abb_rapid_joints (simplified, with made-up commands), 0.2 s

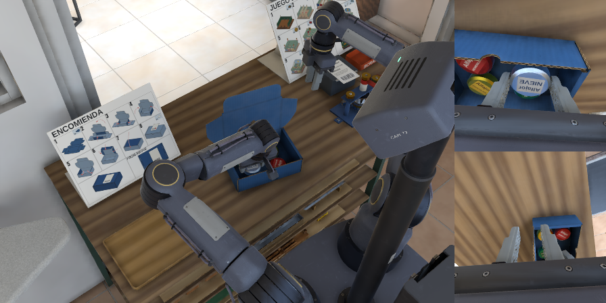R joints 51 50 87 74 -64 102 -53, 513 -335 226, 2 11 -99, -97 26 1, 30. L joints 4 71 61 100 -95 74 76, 471 -70 60, 32 -10 -94, 26 96 -1, 56. Torso joints 540. Base. Camera -222 480 1150, 55 -36 -76, -59 -81 -3
T_ROB_R: MoveAbsJ [50.8,50.1,86.5,73.9,-64.2,101.9,-53.2], v10, fine, tool0;
T_ROB_R: g_MoveTo 29.5;
T_ROB_L: MoveAbsJ [4.0,71.4,61.5,99.5,-94.7,74.0,76.1], v10, fine, tool0;
T_ROB_L: g_MoveTo 55.5;
Set_torso [540.3];
Set_base [0.0,0.0,0.0];

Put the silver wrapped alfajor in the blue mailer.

T_ROB_R: MoveAbsJ [50.8,50.2,86.5,74.0,-64.2,101.8,-53.1], v10, fine, tool0;
T_ROB_L: MoveAbsJ [4.3,73.4,59.4,100.0,-97.4,72.3,77.5], v150, fine, tool0;
T_ROB_L: g_MoveTo 53.4;
